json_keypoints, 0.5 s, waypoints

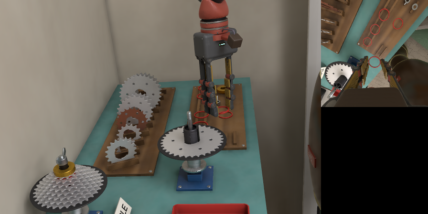R 397 -90 115, -1 10 -99, -86 -51 -5, 40. Base. Camera 445 867 577, 9 -90 -43, -99 -4 -12
{"arm": {"points": [398.0, -102.0, 233.9, 423.0, -74.3, 116.0, 371.6, -105.1, 113.1]}, "base": [0.0, 0.0, 0.000]}

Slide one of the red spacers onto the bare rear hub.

{"arm": {"points": [464.8, -24.5, 301.3, 459.2, 16.1, 185.3, 434.8, -32.6, 182.3]}}
